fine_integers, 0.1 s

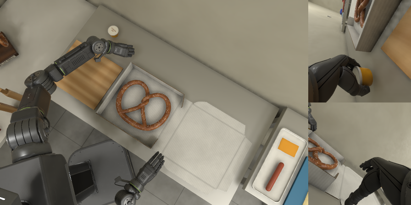R 405 6 113, 51 32 -80, 68 42 60, 81, tips 13 -11 103, 18 89 104, 3 90 105, -11 90 102, -24 88 86. L 444 579 40, 34 40 -85, -76 65 0, 43, tips 13 -9 104, 18 -66 105, 3 -65 105, -11 -64 102, -23 -61 92. Base. Camera 425 57 1153, 6 19 -98, 95 -31 0
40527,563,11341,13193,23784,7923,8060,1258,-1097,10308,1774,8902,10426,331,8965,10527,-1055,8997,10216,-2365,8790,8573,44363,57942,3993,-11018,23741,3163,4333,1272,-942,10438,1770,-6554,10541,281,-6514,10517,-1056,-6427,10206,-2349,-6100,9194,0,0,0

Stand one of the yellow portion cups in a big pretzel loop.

40511,560,11346,13193,23781,7929,8060,1240,-1092,10310,1776,8898,10428,329,8961,10529,-1056,8989,10218,-2365,8784,8576,44591,56251,8171,-11178,23692,3210,2838,1292,-2179,10333,1688,-5680,10430,303,-6053,10422,-1056,-6376,10204,-2341,-6085,9193,2,1,1
